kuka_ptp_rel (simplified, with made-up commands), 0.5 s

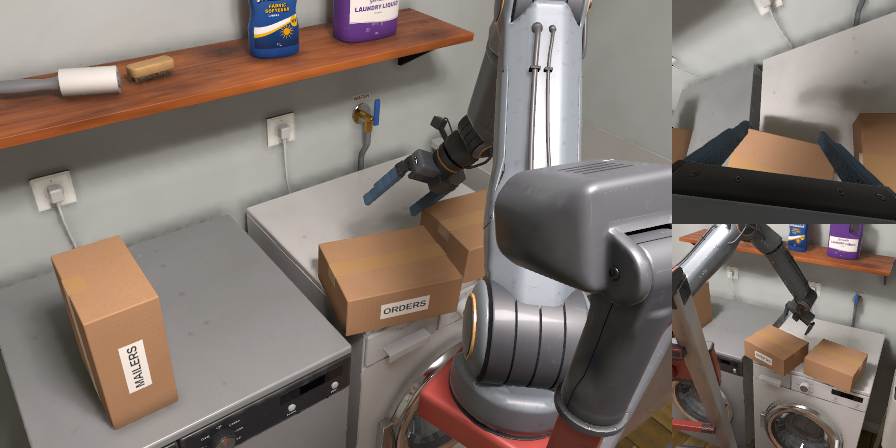R joints 56 39 106 64 40 -78, 478 -428 1024, 59 16 -79, -38 -81 -45, 128. Torso joints 787. Camera -147 538 1774, 52 -63 -58, -76 -65 3

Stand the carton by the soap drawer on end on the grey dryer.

PTP_REL {A1 14.40, A2 4.57, A3 -2.72, A4 -4.83, A5 24.22, A6 0.09}
